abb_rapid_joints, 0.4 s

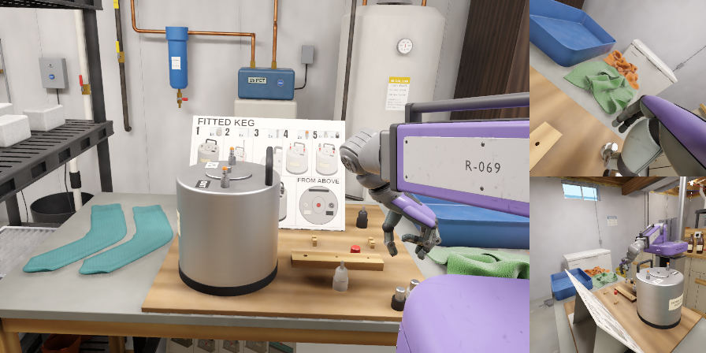R joints -25 78 17 -34 -92 114, 515 93 104, 0 0 -100, 7 -100 0, 36, tips 15 22 122, 23 74 123, 6 73 123, -9 31 78, -19 32 71. Torso joints 712. Base. Camera -218 324 490, 94 7 -32, 8 -100 3
MoveAbsJ [-24.6,77.6,16.9,-34.4,-91.7,113.7], vmax, fine, tool0;
g_MoveTo 36.3;
Set_thumb [15.3,21.9,121.7];
Set_index [23.2,73.6,122.9];
Set_middle [5.9,72.8,122.8];
Set_ring [-8.6,31.3,78.3];
Set_little [-18.6,31.9,70.6];
Set_torso [712.0];
Set_base [0.0,0.0,0.0];

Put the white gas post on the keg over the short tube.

MoveAbsJ [-23.9,74.4,18.7,-32.4,-92.6,120.6], vmax, fine, tool0;
g_MoveTo 36.6;
Set_thumb [15.4,21.8,121.7];
Set_index [23.3,73.5,122.9];
Set_middle [5.9,72.7,122.4];
Set_ring [-8.7,31.2,78.0];
Set_little [-18.3,32.0,71.0];
Set_base [0.0,-0.2,0.0];
